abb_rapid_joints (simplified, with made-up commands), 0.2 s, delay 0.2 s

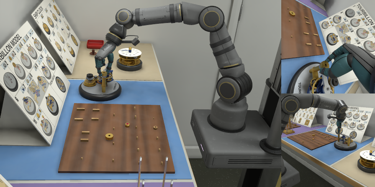R joints 47 24 35 82 19 56 -62, 544 -77 961, 0 0 -100, 79 61 0, 10, tips 12 23 104, 13 53 105, 6 37 53. Torso joints 435. Base. Camera 509 1034 1477, -9 -88 -47, -100 6 6
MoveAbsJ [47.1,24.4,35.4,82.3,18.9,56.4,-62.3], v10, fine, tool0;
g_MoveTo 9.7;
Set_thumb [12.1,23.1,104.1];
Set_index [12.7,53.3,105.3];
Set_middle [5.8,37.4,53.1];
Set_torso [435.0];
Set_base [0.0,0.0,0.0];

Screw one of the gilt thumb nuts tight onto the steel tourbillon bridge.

MoveAbsJ [38.2,12.6,26.5,95.2,10.0,38.9,-25.6], v300, fine, tool0;
g_MoveTo 0.0;
Set_thumb [16.4,53.8,90.1];
Set_index [19.4,21.8,88.6];
Set_middle [5.8,37.0,53.4];
Set_base [0.0,0.1,0.0];
